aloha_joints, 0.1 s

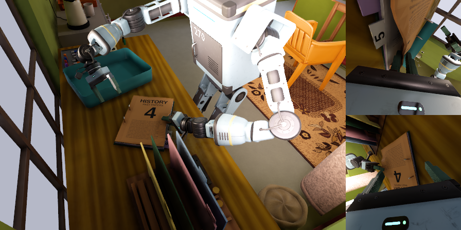R joints 91 7 -89 36 -54 75 -26, 586 -10 153, -21 64 -74, 65 -48 -59, 110. L joints 37 62 -65 112 120 -13 28, 380 160 56, 38 -82 -43, 40 -27 88, 14. Torso joints 493. Base. Camera 664 774 813, -32 -61 -73, -90 44 2
[0.645, 1.086, -1.141, 1.958, 2.097, -0.225, 0.481, 0.13, 1.588, 0.130, -1.547, 0.636, -0.943, 1.304, -0.460, 1.00, 0.493, 0.000, 0.000, 0.000]

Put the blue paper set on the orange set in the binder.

[0.585, 1.140, -1.094, 2.014, 2.127, -0.222, 0.446, 0.13, 1.588, 0.131, -1.547, 0.639, -0.943, 1.303, -0.459, 1.00, 0.493, 0.000, 0.000, 0.000]
